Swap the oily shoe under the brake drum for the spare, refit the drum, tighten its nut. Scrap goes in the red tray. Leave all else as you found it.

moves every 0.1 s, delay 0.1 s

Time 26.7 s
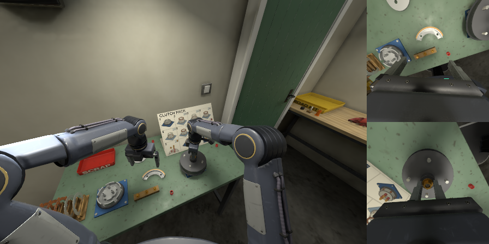C536 R516648367500600500467500406029e547555303 L456626337500600500600500493110e427539270

hold
hold
R500499499500499500471
hold
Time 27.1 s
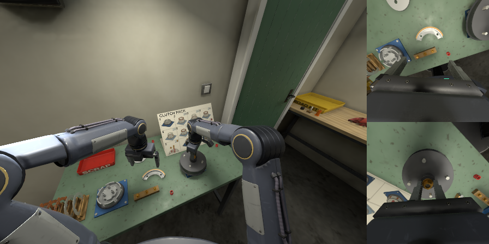C536 R516649367500600500455500411029e546555303 L456626337500600500600500493110e427539270

hold
hold
hold
hold
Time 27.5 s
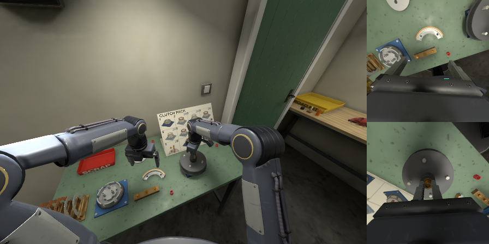C536 R516649367500600500455500411018e546555303 L456626337500600500600500493110e427539269

R501499498500496500500
R501499498500476500500
R501499498500454500500
R500499498500440500500
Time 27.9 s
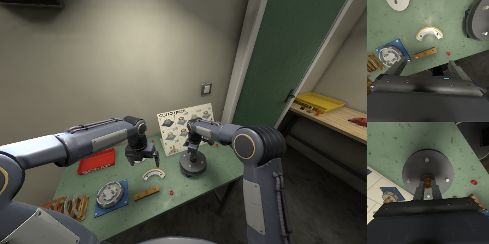C536 R516648367500600500486500401018e549556303 L456626337500600500600500493110e427539269

R500499498500438500500
R500499498500438500500
R500499498500438500500e518508508
R501499498500438500500
